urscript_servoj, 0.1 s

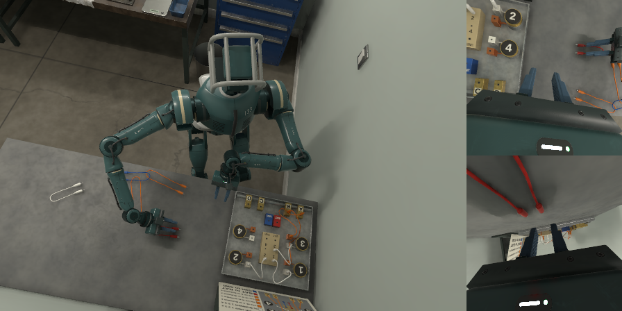R joints 77 72 -106 82 157 -50 79, 480 -331 837, 28 77 -57, -94 34 0, 27. L joints 86 6 -82 108 57 -89 72, 422 -104 984, 48 -24 -84, -45 -89 0, 33. Torso joints 357. Base. Camera 739 -274 2203, -38 20 -91, 22 97 12
servoj([1.3370, 1.2585, -1.8480, 1.4253, 2.7443, -0.8803, 1.3804]) # right
rq_move(193) # right
servoj([1.5072, 0.1044, -1.4282, 1.8778, 1.0009, -1.5513, 1.2599]) # left
rq_move(179) # left
set_torso([0.357])
set_base([0.000, 0.000, 0.0000])

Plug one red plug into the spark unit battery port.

servoj([1.1990, 1.2270, -1.7392, 1.3835, 2.7323, -0.8672, 1.3472]) # right
set_base([0.000, 0.000, 0.0001])
